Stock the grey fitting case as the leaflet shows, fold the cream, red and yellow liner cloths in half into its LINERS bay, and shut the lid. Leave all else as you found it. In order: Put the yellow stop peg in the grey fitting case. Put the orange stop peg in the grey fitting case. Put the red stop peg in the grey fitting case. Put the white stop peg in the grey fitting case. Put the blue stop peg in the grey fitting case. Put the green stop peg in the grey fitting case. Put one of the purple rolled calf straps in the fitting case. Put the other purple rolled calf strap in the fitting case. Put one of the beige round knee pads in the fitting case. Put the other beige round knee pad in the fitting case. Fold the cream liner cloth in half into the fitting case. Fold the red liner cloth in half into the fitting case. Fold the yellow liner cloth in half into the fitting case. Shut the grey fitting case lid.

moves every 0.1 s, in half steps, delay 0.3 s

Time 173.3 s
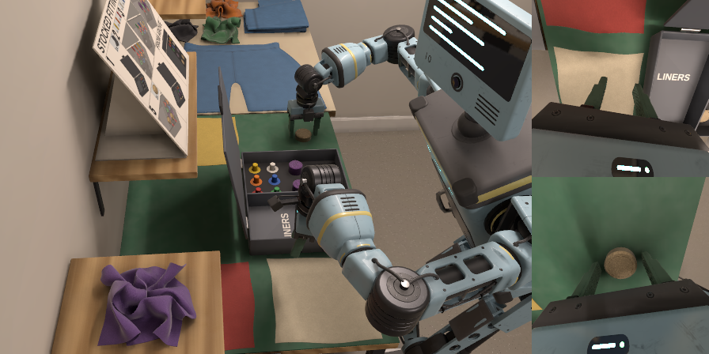C542 R538779609500600500598500520072e609705633 L523748462482598501507500600046e561700390

R500500500500500500495
hold
R500500500500500500495
R500500500500500500495
R500500500500500500495
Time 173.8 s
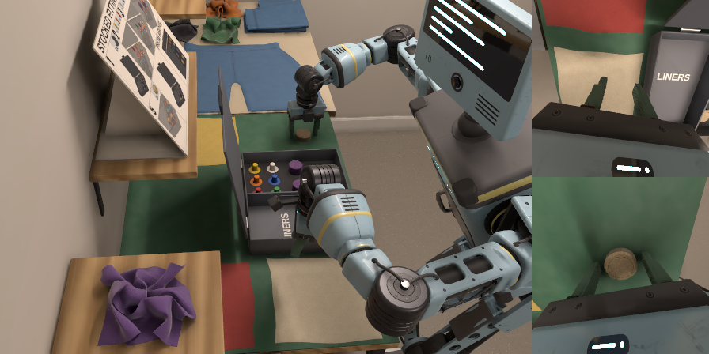C542 R538779608500600500598500520070e609705633 L523748462482598501507500600046e561700390

R500500500500500500495
R500500500500500500495
R500500500500500500495
R500500500500500500495
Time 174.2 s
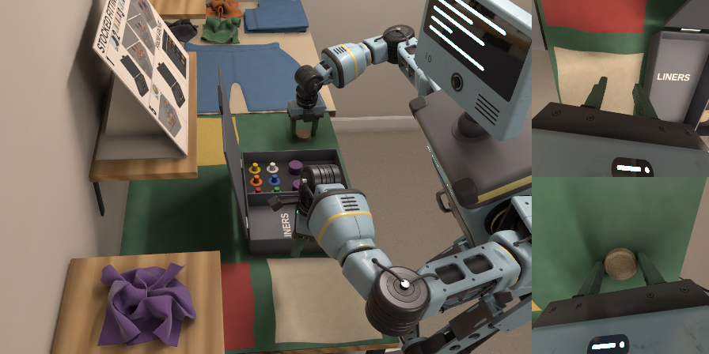C542 R538779608500600500598500520060e609705633 L523748462482598501507500600046e561700390

hold
R500500500500500500495
hold
R500500500500500500504
hold
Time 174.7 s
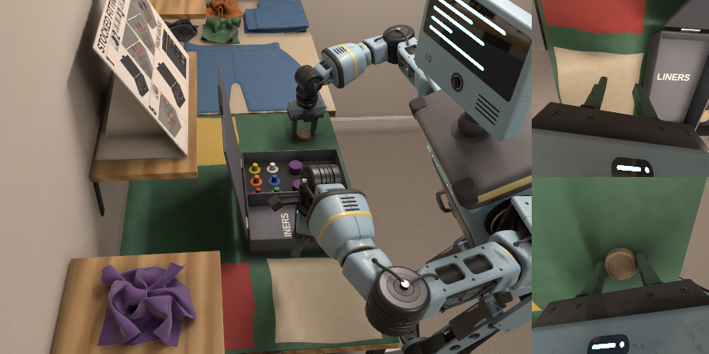C542 R538779608500600500598500520053e609705633 L523748462482598501507500600046e561700390

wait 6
R500480497
R501460492
R504454486500496500500
R506456479500492500500
R507454465500486500500
R510452450500480500500
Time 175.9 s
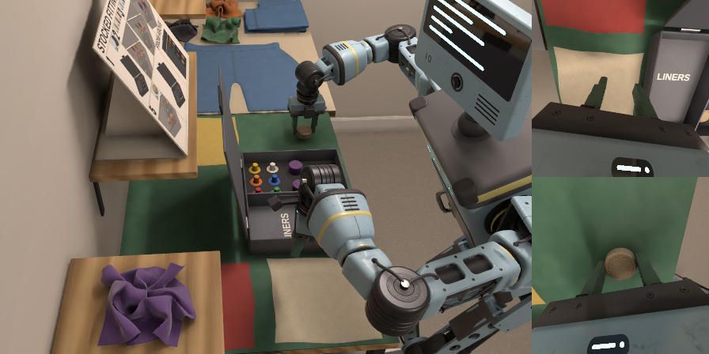C542 R538773607500600500598500521053e610704634 L523748462482598501507500600046e561700390

R516456435500476500500
R518464422499474498500
R518478415499472498500
R518494412500468500500
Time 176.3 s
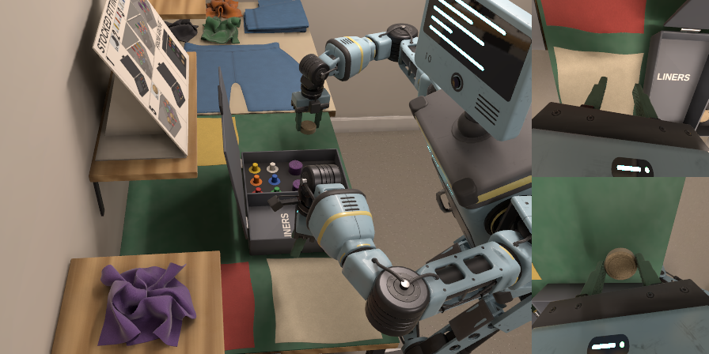C542 R540763598499600500594501533053e610704634 L523748462483598501507500600046e561700390

R519502411500466500500
R519504414499468498500
R518506428499472498500
R515512446500476500500e464498488
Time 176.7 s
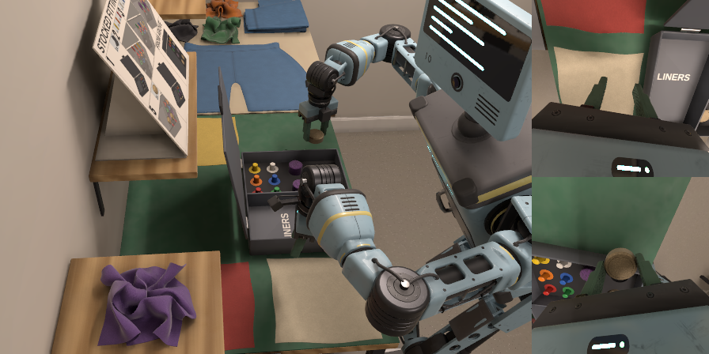C542 R545759580499600500584500554053e604704632 L523748462483598501507500600046e561700390

R512532464500482500500
R507548481500490500500
R506552492
R503544497
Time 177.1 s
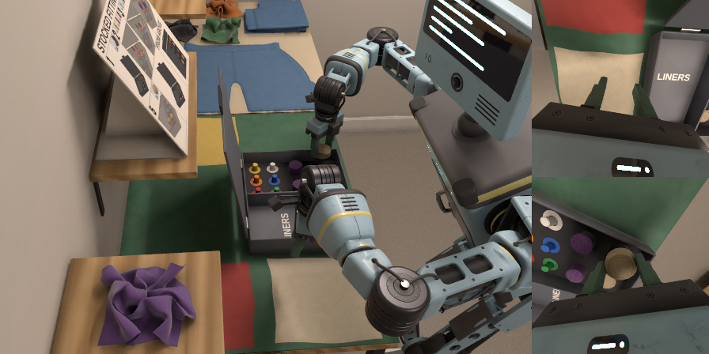C542 R548762566500600500572500570053e594705629 L523748462483598501507500600046e561700390

R500526500
hold
hold
hold
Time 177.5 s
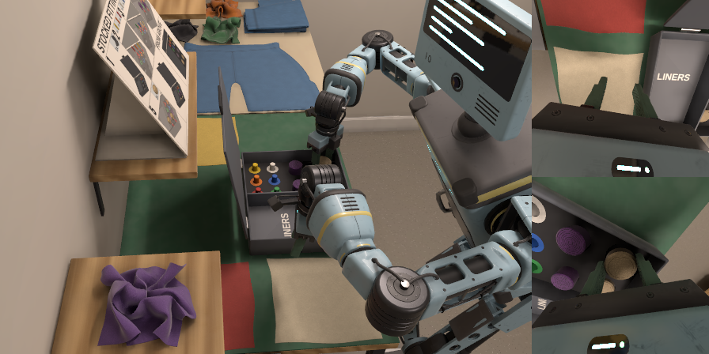C542 R550772564500600500570500572053e592707628 L523748462482598501507500600046e561700390

hold
R499502498
R499504498
R499506498
R499506498
R499508498
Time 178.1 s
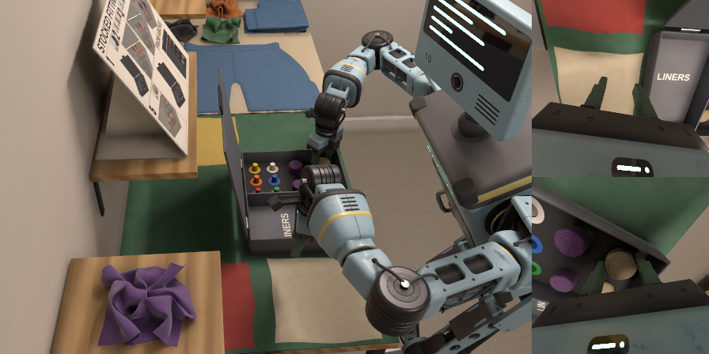C542 R549773564500600500570500571053e591707628 L523748462482598501507500600046e561700390

R499508498
R499508498
R500506500
R500506500
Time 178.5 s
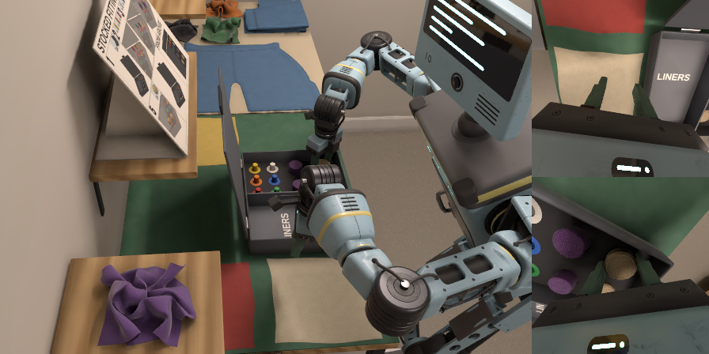C542 R549774563500600500570500571053e591708628 L523748462483598501507500600046e561700390

hold
R500504500
hold
hold
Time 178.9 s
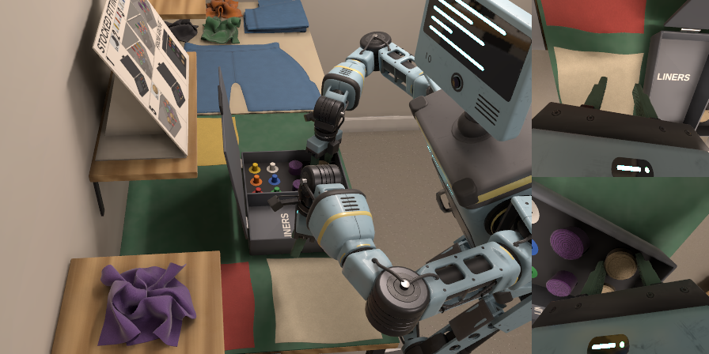C542 R549775563500600500570500571053e591708628 L523748462482598501507500600046e561700390

R501504502
R500504503
R500502503
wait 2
R500502500
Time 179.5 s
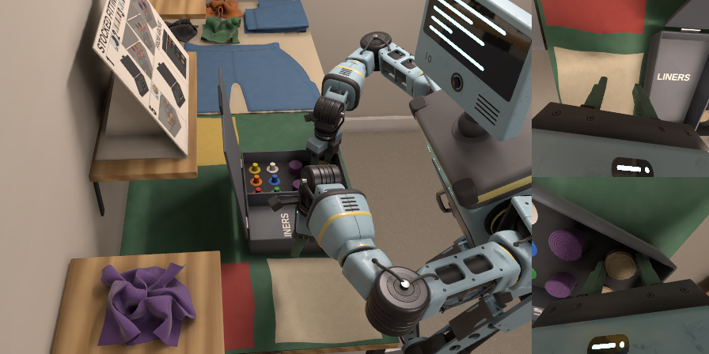C542 R549776564500600500570500571053e591708628 L523748462483598501507500600046e561701390

hold
R500504500
hold
R500502500
hold
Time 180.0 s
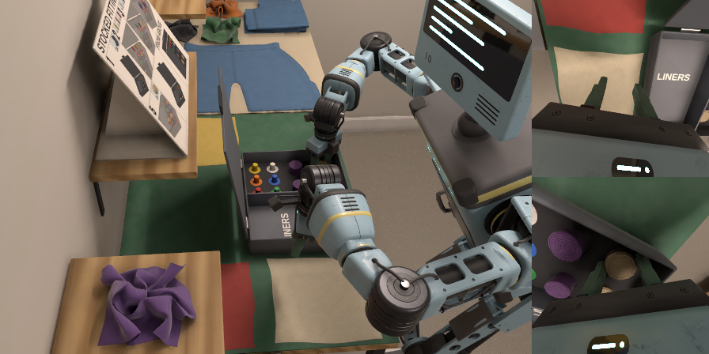C542 R549776564500600500570500571053e591708628 L523748462482598501507500600046e561700390

hold
R500502500500500500510
R500502500500500500505
hold
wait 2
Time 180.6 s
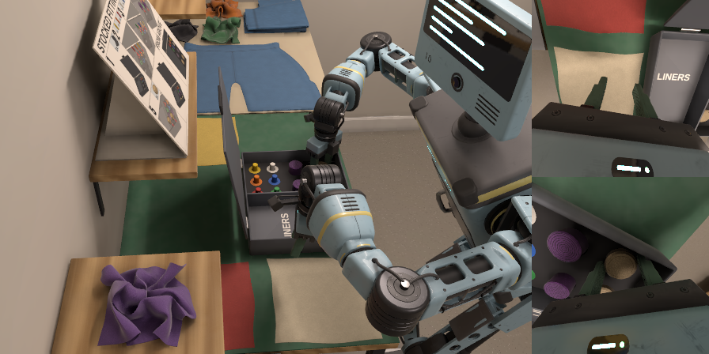C542 R549776564500600500570500571062e591709628 L523748462482598501507500600046e561700390

hold
R500478500
R500456500
R500444500
R500446500500498500500
R497454497500488500500
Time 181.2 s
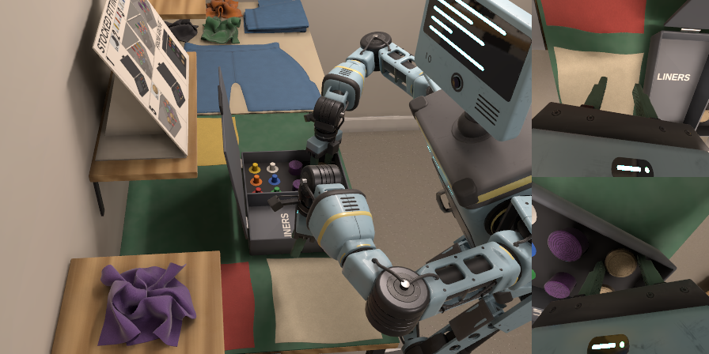C542 R549775564500600500570500571058e591708628 L523748462483598501507500600046e561701390

R492460494500476500500
R482464484500468500500
R472468476499466498500
R463472471499468498500e454488476
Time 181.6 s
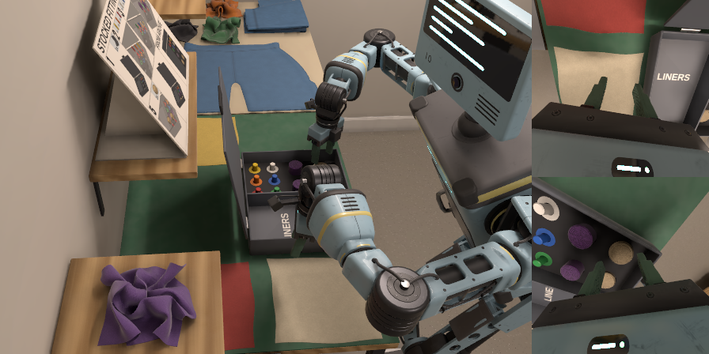C542 R549763563500600500567500574058e592706628 L523748462482598501507500600046e561700390

R457478468500470500500e450486474
R458486465501472502500
R459490466500474500500
R460492468500478500500
